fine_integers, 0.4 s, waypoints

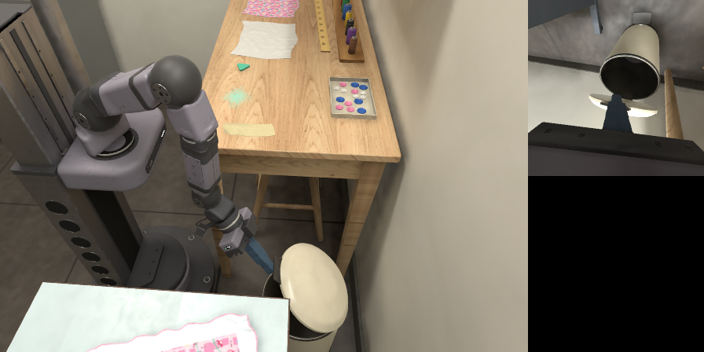R 475 -181 502, 58 -26 -77, 17 97 -20, 0. Camera 502 -656 1382, -6 67 -74, 100 8 -1
47483,-18126,50207,1226,24750,-3246,0

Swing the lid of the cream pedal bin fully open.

54331,-18127,56457,1042,24668,-2830,0
